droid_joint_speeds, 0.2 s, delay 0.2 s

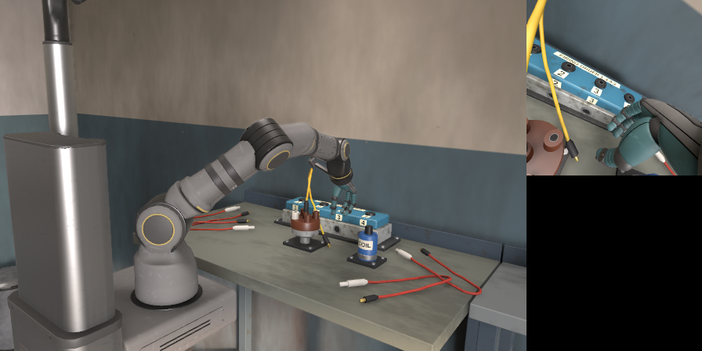R joints 52 49 60 77 136 -46 -151, 612 -94 116, -6 25 -97, 96 -25 -13, 28, tips 12 19 104, 18 59 105, 3 59 106. Torso joints 519. Base. Camera -480 -706 463, 76 62 -19, 64 -77 1

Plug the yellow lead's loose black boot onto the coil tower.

[0.02, 0.22, 0.02, 0.05, 0.04, 0.11, 0.11, 0.66, 0.000, 0.000, 0.000, 0.000, 0.000, 0.000, 0.000, 0.000, 0.000, 0.000, 0.000, 0.000, 0.00]
